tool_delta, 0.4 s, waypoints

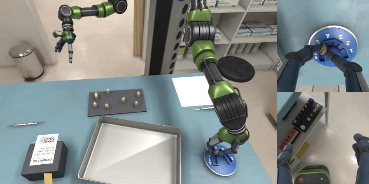R -427 662 874, -33 87 -36, -71 1 70, 126, tips 0 -75 146, 12 74 147, -12 74 147. L 329 655 279, -14 98 -12, 96 10 -25, 16, tips 0 13 146, 12 -11 147, -12 -29 147. Base. Camera 703, 2 75 66, 100 -3 0

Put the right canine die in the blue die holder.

R500500500500500500500 L500500501500500500514t500511500i500483499m500511500 B500500500
